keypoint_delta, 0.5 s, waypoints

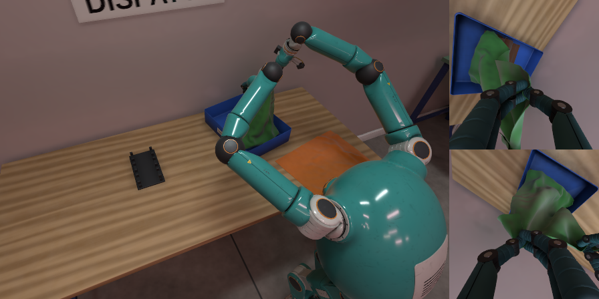R 212 614 1038, -24 89 38, -47 23 -85, 0, tips 0 -5 146, 12 0 145, -12 5 148. L 103 667 950, -25 78 57, -73 -54 42, 0, tips 0 6 145, 12 -2 146, -12 -3 147. Base. Camera 977, 1 72 69, 100 -1 0

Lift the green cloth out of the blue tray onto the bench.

R504491498492493508496496507t500513494i500495498m500486494 L490458508499509487495509480t500489495i500508496m500509496 B500500500
